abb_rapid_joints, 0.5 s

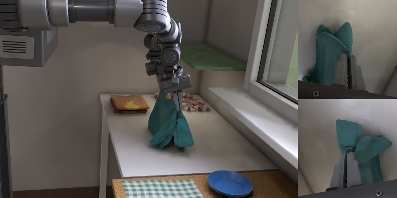R joints 95 6 -115 81 -62 -5 70, 617 -70 940, 26 2 -96, -96 -9 -27, 2. L joints 91 23 -105 94 -71 -15 75, 592 179 939, 27 2 -96, 96 9 27, 4. Torso joints 794. Base. Camera 316 -1285 1386, 14 94 -32, 99 -12 8
T_ROB_R: MoveAbsJ [95.4,6.2,-114.7,80.5,-61.7,-5.3,69.8], vmax, fine, tool0;
T_ROB_R: g_MoveTo 2.4;
T_ROB_L: MoveAbsJ [91.0,23.1,-105.2,93.6,-71.0,-14.9,75.3], vmax, fine, tool0;
T_ROB_L: g_MoveTo 3.6;
Set_torso [793.6];
Set_base [0.0,0.0,0.0];

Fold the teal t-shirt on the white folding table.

T_ROB_R: MoveAbsJ [101.9,8.2,-111.8,88.0,-65.1,-6.8,74.7], vmax, fine, tool0;
T_ROB_R: g_MoveTo 3.5;
T_ROB_L: MoveAbsJ [101.4,23.3,-109.8,102.1,-70.5,-13.2,83.3], vmax, fine, tool0;
T_ROB_L: g_MoveTo 3.7;
Set_torso [795.5];
